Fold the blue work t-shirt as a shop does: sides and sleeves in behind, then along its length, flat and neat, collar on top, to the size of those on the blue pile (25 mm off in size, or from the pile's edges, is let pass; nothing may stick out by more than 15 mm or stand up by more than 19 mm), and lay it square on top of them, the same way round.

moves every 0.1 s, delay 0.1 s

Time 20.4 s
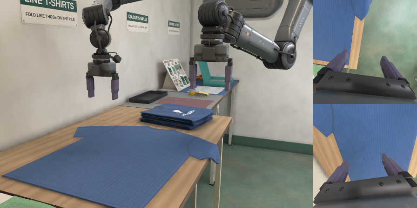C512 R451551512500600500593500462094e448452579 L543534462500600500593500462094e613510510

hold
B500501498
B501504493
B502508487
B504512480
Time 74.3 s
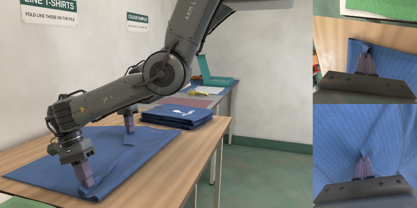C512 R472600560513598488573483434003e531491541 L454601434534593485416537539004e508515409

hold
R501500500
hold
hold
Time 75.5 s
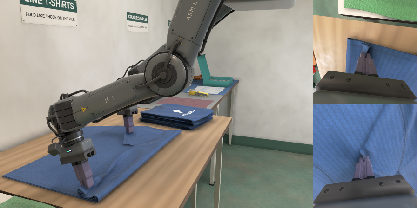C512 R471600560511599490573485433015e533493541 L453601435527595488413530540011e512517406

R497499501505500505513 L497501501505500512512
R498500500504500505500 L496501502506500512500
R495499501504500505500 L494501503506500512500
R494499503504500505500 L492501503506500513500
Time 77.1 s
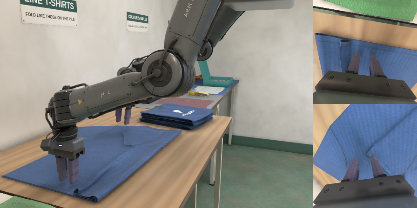C512 R463589564491599505589511456036e548503544 L436598443500600500409500541033e508516401

R498488500500491500500 L491475504500500500504
R499490501500492500500 L491473504
R499492501500494500500 L492475504
R499493501500495500500 L494480503
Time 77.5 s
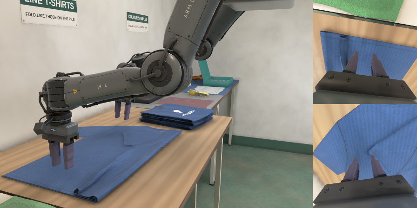C512 R462584565490599504594511467036e548503545 L432586445500600500409500541037e508515405

R500495500 L497487501
R501498500500499499500 L499494500
hold
hold
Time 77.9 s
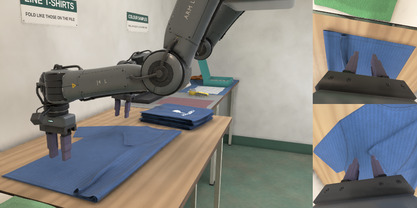C512 R462583565490599503595510470036e547502545 L431583445500600500409500541037e508515407

hold
L506500503500499500500
L513501506500497500500
L519502508500495500500
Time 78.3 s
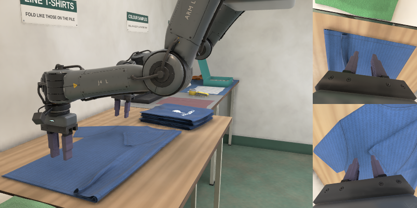C512 R462583565490599503595510470036e547502545 L434583446500600500408500539037e510516407

L521502509500495500500
L523503511500494500500
L526505513500493500500
L527507514500492500500
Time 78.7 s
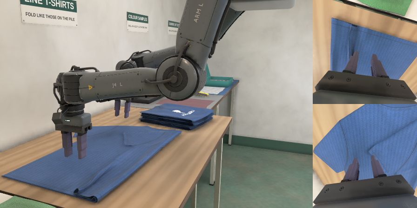C512 R462583565491599503595510470036e547502545 L444584451500600500405500531037e519518406

L527508515500491500500
L525509515500491500500
L524511515500491500500
L521512515500491500500
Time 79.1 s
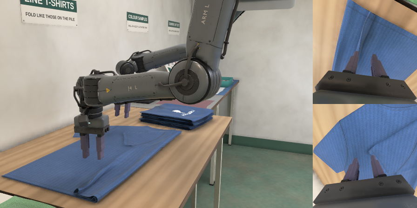C512 R462583565491599503595510470036e547502545 L454588457500600500402500519037e524519405

L519513515500492500500
L515514515500495500500
L513515513500497500500
L510516511
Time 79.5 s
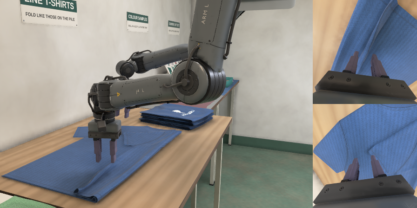C512 R462583565491599503595510470036e547502545 L463595464500600500400500508037e525520404

L508517509
L506515508
L504512506
L500507503
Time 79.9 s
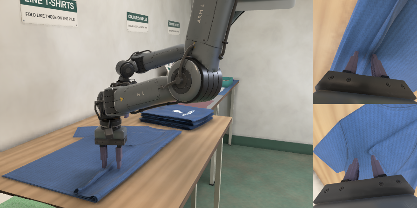C512 R462583565491599503595510470036e547502545 L466601468500600500400500508037e523519404

L496503501
L493501500
L492501499
L492501499
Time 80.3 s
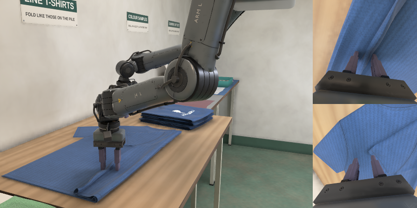C512 R462583565491599503595510470036e547502545 L463602468500600500400500508037e521519406

L492501498
L490501497
L489500495
L489500494
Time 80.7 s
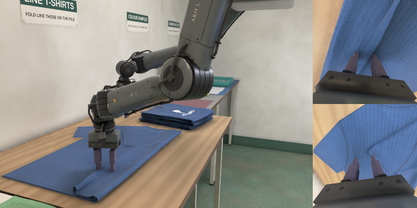C512 R462583565491599503595510470036e547502545 L459603467500600500400500508037e518518406

L489500493
L490500492
L490500490
L491500489
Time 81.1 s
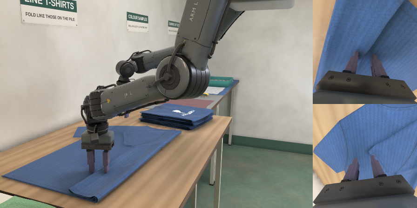C512 R462583565491599503595510470036e547502545 L454603463500600500400500508037e516518406

L491500488
L491501486
L491501485
L490500485
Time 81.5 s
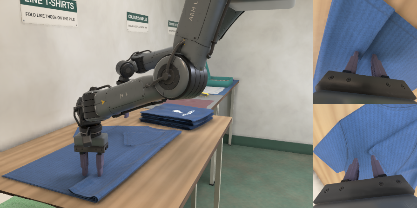C512 R462583565491599503595510470036e547502545 L451603458500600500400500508037e515518405

L491500485
L491500484
L492500484e502501496
L492500483
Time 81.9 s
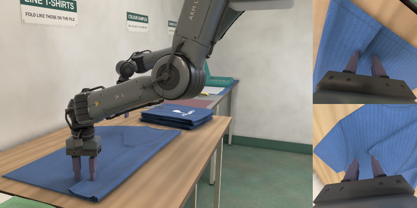C512 R462583565490599503595510470036e547502545 L446603450500600500400500508037e515518402

R500500500 L492500483
L490500483
L491500483
L491500483
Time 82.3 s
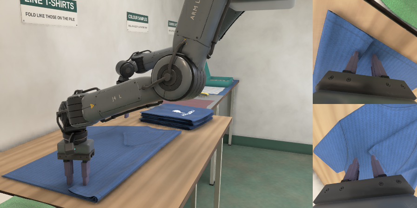C512 R462583565490599503595510470036e547502545 L443603443500600500400500508037e514518399

L491500483
L490499482
L490500482
L491500482
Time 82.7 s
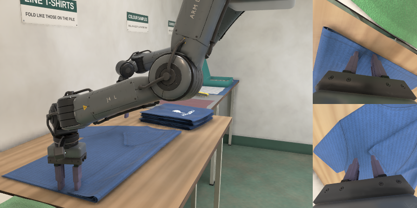C512 R462583565490599503595510470036e547502545 L438603435500600500400500508037e512517397

L491500483
L491500485
L491499488
L490496491
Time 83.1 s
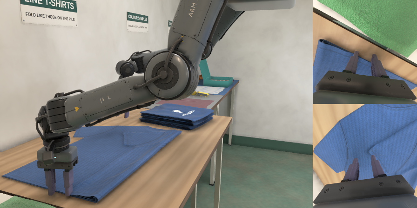C512 R462583565490599503595510470036e547502545 L435603429500600500400500508037e510516395

L488492494
L488489498
L489488500500501500500
L491488502500503500500
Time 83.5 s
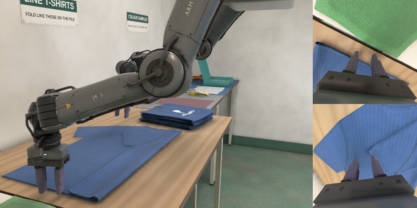C512 R462583565491599503595510470036e547502545 L429598426500600500400500509037e507515396

L492489503500505500500
L494490504500505500500
L494491504500504500500
L495491505500504500500
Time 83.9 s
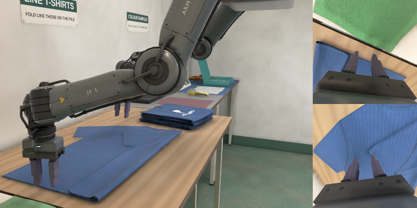C512 R462583565491599503595510470036e547502545 L426594428500600500401500516037e504514397

L496491505500504500500
L497492505500504500500
L497493505500503500500
L497493505500503500500
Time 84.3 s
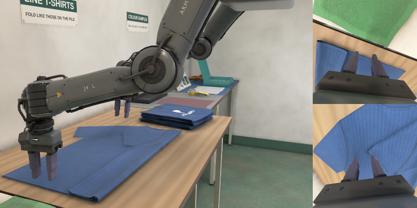C512 R462583565491599503595510470036e547502545 L425590430500600500402500521037e503514399

L498493506500503500500
L498494506500502500500
L499495505500502499500
hold
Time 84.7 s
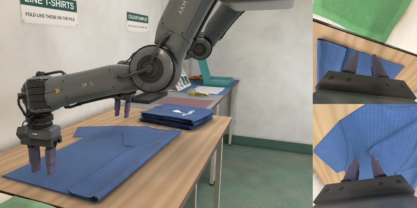C512 R462583565491599503595510470036e547502545 L424587433500600500403500525037e502513401

hold
hold
hold
R502501499500498500500 L504500501500501500500
R504502498500495499500 L509501501
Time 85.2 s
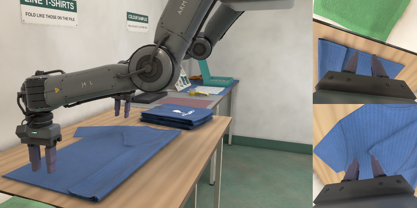C512 R462583565490599503595510470036e548503545 L424587433500600500403500526037e502513401

R506504497500493499500 L513502502500502500500
R506504496499492499500 L516503502500503500497
R508504495499491498500 L518502502500504500500
R509504495500490497497 L521503502500504500500
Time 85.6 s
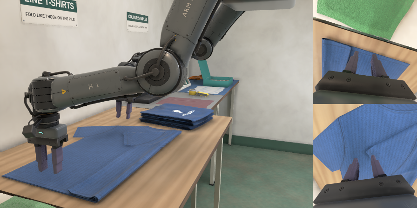C512 R465584563492600502598508481036e548503546 L430588434500600500404500529037e508516400

R510505494500490497500 L522503503500504500500
R510506494500490497500 L523503504500504500500
R510506495500489497500 L522503504500505500500
R509505495499489498500e503502498 L521503503500504500500
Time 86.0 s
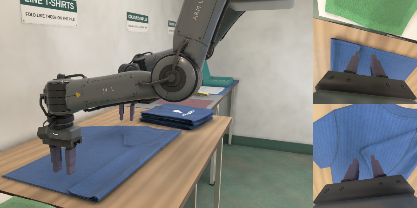C512 R469587561496600501600504497033e549503546 L440589435500600500406500535034e516518398

R508504495499490498500 L519502502500503500500
R508504495500492498500 L517502502500503500497
R506503497500494498500 L513502502500503500500
R504502498500495499500 L510501502
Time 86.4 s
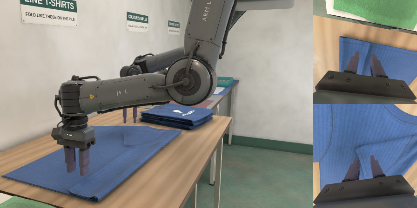C512 R472588559499600500600501509033e550504546 L447590436500600500408500540034e521519397

L505500501500501500500
R501501500
hold
hold
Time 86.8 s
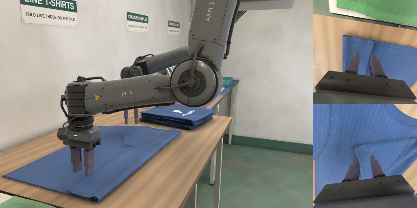C512 R473589558500600500599500514033e551504546 L450590436500600500409500542031e523519396

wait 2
B503500500
B511500500
B524500500
B536500500
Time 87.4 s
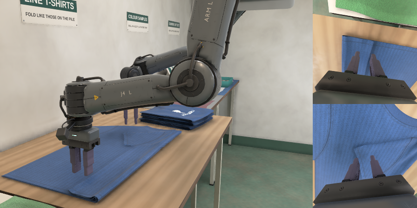C512 R471589559500600500599500514033e546504548 L448590437500600500409500542031e519519398

B546500500
B554500500
B560500500
B562500499
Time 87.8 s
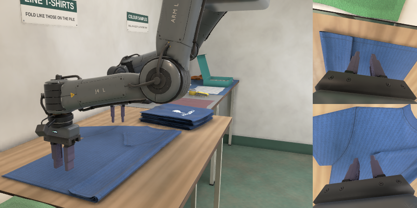C512 R454589567500600500599500514033e531504555 L431590445500600500409500542031e504519405

B562500499
B560500500
B555500500
B548500500
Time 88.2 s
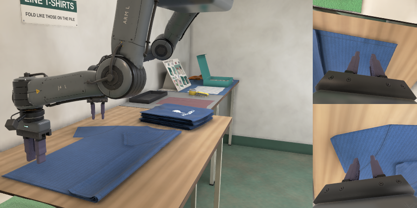C512 R426589580500600500599500514033e501504569 L402590459500600500409500542031e473519419

B539500500
L502501499 B528500500
B516500500
hold
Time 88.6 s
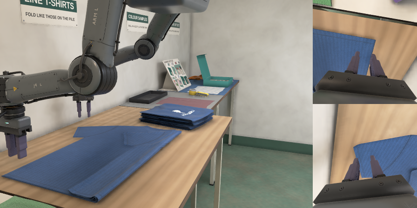C512 R411589587500600500599500514033e489504574 L388590465500600500409500542031e461519425

hold
R501503499 L502503499 B500500500
R499505501 L500505500
R498507501 L498506500
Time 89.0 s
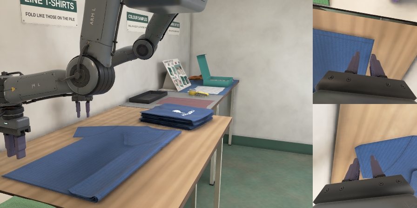C512 R412590587500600500599500514033e488504574 L388591465500600500409500542031e461519424

R500509500 L500508499
R500512499 L502511500
R499512500 L500511500
R499512501500501500500 L500511500
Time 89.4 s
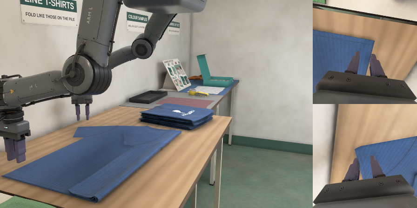C512 R411594587500600500599500514033e487503574 L388595465500600500409500542031e459519422

R499513501 L501512500
R499514500 L501513500
R499513500 L500512499
R498511500 L500510499
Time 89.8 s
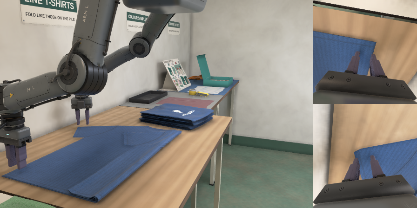C512 R411600587500600500599500513033e483501573 L388601465500600500409500542031e457518420

R499510501 L500509499
R500508501 L500507499
R500505500 L501505500
R500503500500501500497 L500503500
